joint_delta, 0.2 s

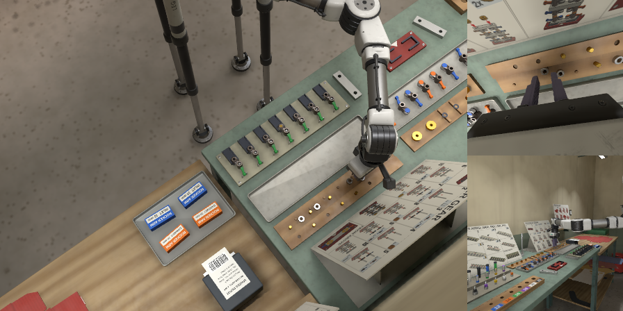R joints -51 84 87 77 -84 -92 -39, 830 123 898, -1 -1 -100, 22 -98 0, 24. Torso joints 668. Base. Camera 1161 -326 2236, -36 10 -93, 40 92 -5

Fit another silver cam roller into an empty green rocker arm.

R498498501503503502499500 B500500500
